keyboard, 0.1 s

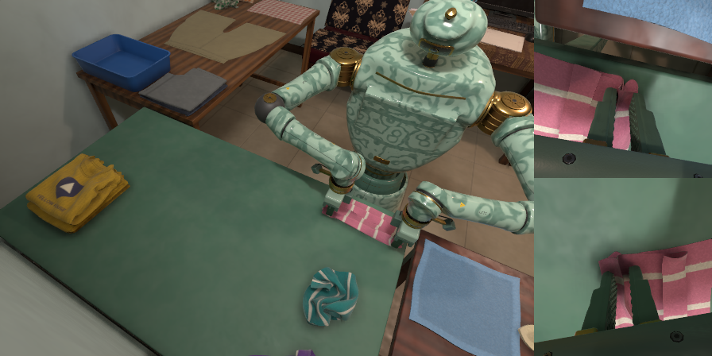R 233 767 516, 0 100 -1, 48 0 88, 15. L 414 767 408, 0 100 -1, -49 -1 -87, 15. Base. Camera 1541, 3 77 64, 100 -3 0

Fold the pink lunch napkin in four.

R> d1 w2 x5 L> d1 w1 x5
